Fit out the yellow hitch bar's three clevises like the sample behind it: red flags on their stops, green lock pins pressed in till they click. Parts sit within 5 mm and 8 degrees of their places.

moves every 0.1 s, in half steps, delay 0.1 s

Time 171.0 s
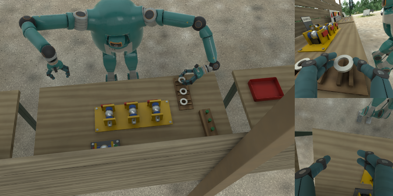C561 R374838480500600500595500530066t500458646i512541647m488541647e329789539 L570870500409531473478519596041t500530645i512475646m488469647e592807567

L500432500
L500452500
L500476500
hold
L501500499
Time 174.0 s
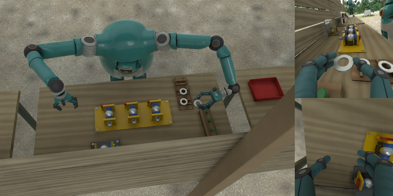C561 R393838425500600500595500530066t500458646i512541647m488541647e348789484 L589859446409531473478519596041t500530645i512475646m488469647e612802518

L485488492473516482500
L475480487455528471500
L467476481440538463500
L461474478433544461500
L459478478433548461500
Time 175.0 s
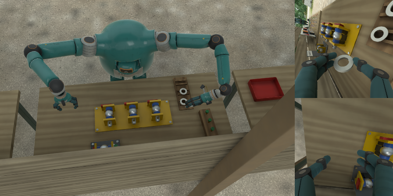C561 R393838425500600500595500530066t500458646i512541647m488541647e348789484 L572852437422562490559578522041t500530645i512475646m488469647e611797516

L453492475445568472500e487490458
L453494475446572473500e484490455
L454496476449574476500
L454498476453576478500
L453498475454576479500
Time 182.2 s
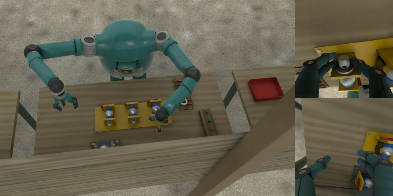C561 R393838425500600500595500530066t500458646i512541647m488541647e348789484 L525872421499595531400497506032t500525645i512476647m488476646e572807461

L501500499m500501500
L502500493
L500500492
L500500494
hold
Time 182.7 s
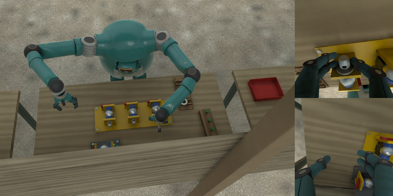C561 R393838425500600500595500530066t500458646i512541647m488541647e348789484 L525871420499595531400497506032t500525645i512476647m488476646e572807461

hold
L500492497t500502500i500498500m500498500
L502480493
L503456489500498500500
L515436487
L546430485494494497500
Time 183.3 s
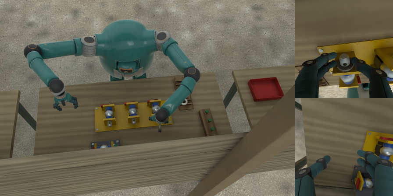C561 R393838425500600500595500530066t500458646i512541647m488541647e348789484 L526867419499595531400497506035t500527646i512474647m488475646e571805461

L580436484490490495500
L613452482488486495500e552468539
L634468481486484494500e556476544
L647482481486484494500e554486545
L654488480483482493500
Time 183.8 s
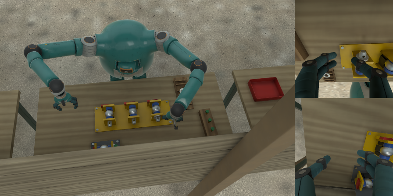C561 R393838425500600500595500530066t500458646i512541647m488541647e348789484 L549852414500597522400501496036t500527646i512474647m488474646e581797469

L651496479483482493500
L647502481485484495500
L641510480485484495500
L636516480485484495500
L618526485488486495500
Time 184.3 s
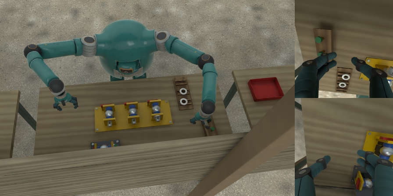C561 R393838425500600500595500530066t500458646i512541647m488541647e348789484 L588852408501600508402503480036t500527646i512474647m488474646e592798478

L593534489490488495500
L554532491
L522524494496498498500
L503512497
hold
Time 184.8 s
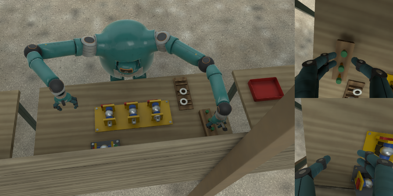C561 R393838425500600500595500530066t500458646i512541647m488541647e348789484 L609859405503600501404503471036t500527646i512474647m488474646e593803478

hold
hold
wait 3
L499500501
hold
hold
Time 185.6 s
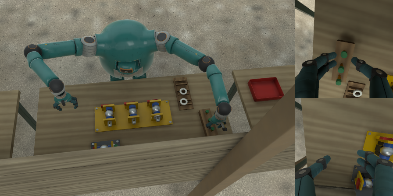C561 R393838425500600500595500530066t500458646i512541647m488541647e348789484 L609859405503600501404503471036t500527646i512474647m488474646e593803479

hold
L500512500t500497500i500502500m500502500
L499524501t500489497i500508498m500508498
L499536501t500496499i500503499m500503499
L500540500t500489497i500510498m500509498
L500532500t500504501i500498501m500498501
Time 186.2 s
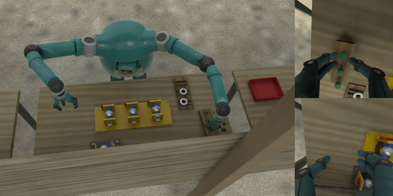C561 R393838425500600500595500530066t500458646i512541647m488541647e348789484 L609864406503600501404503471024t500520644i512479646m488479645e594805479

L500518500
Lt500506502
L499502501
hold
hold
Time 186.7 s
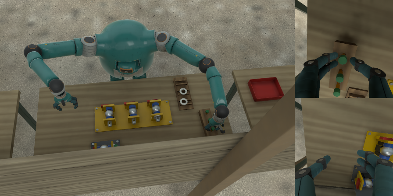C561 R393838425500600500595500530066t500458646i512541647m488541647e348789484 L609869406503600501404503471029t500524645i512477646m488478646e595807479

hold
hold
hold
hold
hold
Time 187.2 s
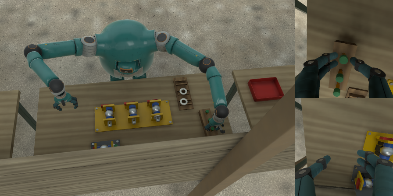C561 R393838425500600500595500530066t500458646i512541647m488541647e348789484 L609869406503600501404503471029t500524645i512477647m488477646e595807479

Lt500495500i500505500m500504500
hold
Lt500495500i500505500m500504500
Lt500495500i500505500m500504500
Lt500495500i500505500m500504500
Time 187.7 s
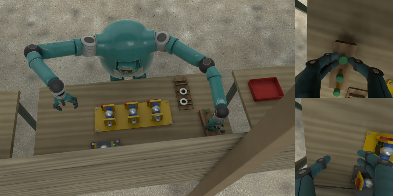C561 R393838425500600500595500530066t500458646i512541647m488541647e348789484 L609869406503600501404503471021t500519645i512482647m488481646e595807479

Lt500495500i500505500m500504500
Lt500501500i500501500m500504500
Lt500501500m500505500
Lt500487495i500510496m500508497
Lt500474488i500519492m500515493
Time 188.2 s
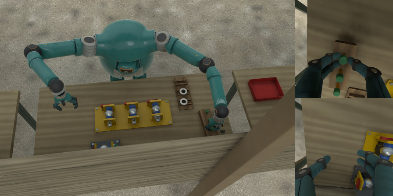C561 R393838425500600500595500530066t500458646i512541647m488541647e348789484 L609868406503600501404503471015t500518646i512485647m488485647e595807479

Lt500474487m500515493
L500494500i500519492m500516493
L500484500t500478489
L500468500m500517493
L497452500
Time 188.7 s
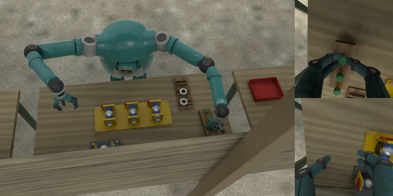C561 R393838425500600500595500530066t500458646i512541647m488541647e348789484 L609867406503600501404503471010t500513645i512486646m488486646e595806479

L483438502500504500500
L463428507500510500500e500456508
L436428512501514501500e502456517
L413432517501518501500t500475486i500521490m500519491
L397444520500520500500t500472484i500524489m500522490
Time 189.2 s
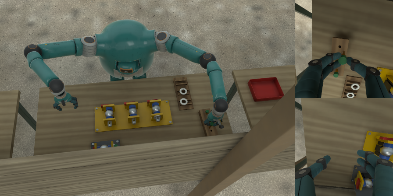C561 R393838425500600500595500530066t500458646i512541647m488541647e348789484 L601851407503600500403503477010t500514645i512486646m488486646e595798482

L390456521500520500500t500473485i500523489m500521490
L386466522501520501500t500473484i500524489
L381474524501520501500t500470482i500526487m500524488
L381482524501520501500
L380488525501520501500t500472484i500524488m500522489e478482482
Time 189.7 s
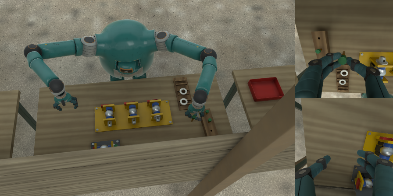C561 R393838425500600500595500530066t500458646i512541647m488541647e348789484 L572840413504600500400504496010t500513645i512486646m488486646e594792483

L381496524501518501500t500478488i500520491m500518492
L381502524501518501500t500479490i500519492m500517493
L378510524501520501500t500479489
L386516522500520500500
L408526518500516500500
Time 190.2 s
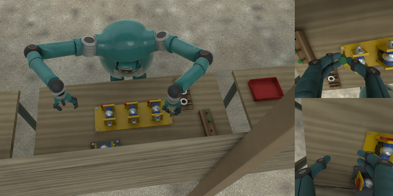C561 R393838425500600500595500530066t500458646i512541647m488541647e348789484 L539839420504600500401504514010t500513645i512486646m488486646e586789476

L436534512500510503500e474502477
L467532508500506503500e489508488
L490522504t500477488i500520491m500518492e499508496
L500512500t500478489
Li500519492m500517492
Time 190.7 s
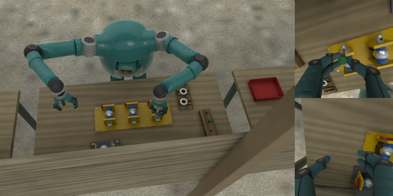C561 R393838425500600500595500530066t500458646i512541647m488541647e348789484 L524846423503600499403503523010t500513645i512486646m488486646e581790471

hold
hold
hold
L500506500500500497500
L499512501499500496500
L497516503499500496500
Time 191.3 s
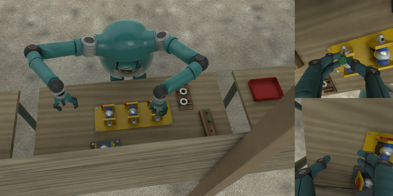C561 R393838425500600500595500530066t500458646i512541647m488541647e348789484 L525848423504600499403504523010t500513645i512486646m488486646e581791471

L499518501
L500520500500500497500
L500520500
L500522500
L500524500
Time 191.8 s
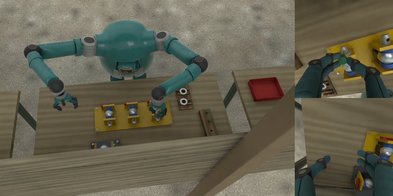C561 R393838425500600500595500530066t500458646i512541647m488541647e348789484 L524853423506600499403507523010t500513645i512486646m488486646e580792470

L500528500
L500530500
L501528501
L500524500
L500518500
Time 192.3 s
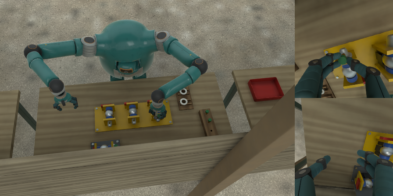C561 R393838425500600500595500530066t500458646i512541647m488541647e348789484 L524860423506600499403507523010t500513645i512486646m488486646e581796469

L500512500
hold
Lt500476487i500522490m500520491
Lt500473485i500524489m500522490
Lt500470483i500526487m500524488
L500504500
L500508500
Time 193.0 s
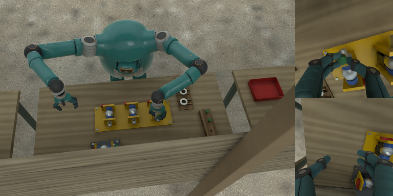C561 R393838425500600500595500530066t500458646i512541647m488541647e348789484 L524862423506600499403507523010t500513645i512486646m488486646e581797469

L500512500t500471483
L500520500
L501530501
L503532500
L503532500t500470482i500525488m500523489
L501530499
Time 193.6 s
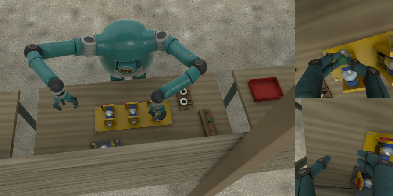C561 R393838426500600500595500530066t500458646i512541647m488541647e348789484 L524863423506600497403507523009t500512644i512486646m488486645e581798469

L503526500
L503518500
L504510499
L504500499
L501494499
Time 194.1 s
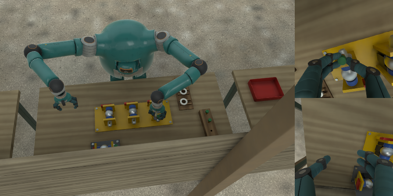C561 R393838425500600500595500530066t500458646i512541647m488541647e348789484 L524863423507600498403507523009t500512644i512486646m488486645e581798468

L501492499
L501490499
hold
hold
hold
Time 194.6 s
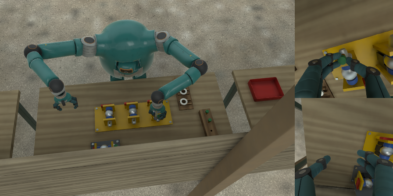C561 R393838425500600500595500530066t500458646i512541647m488541647e348789484 L524862423506600499403506523010t500512644i512486646m488485646e581797468

hold
L501496499t500481491i500516494m500515494
L501498499t500497499i500503499m500503499
Lt500501500i500499500m500499500
Lt500502500i500498500m500498500
Lt500502499i500497499m500497499
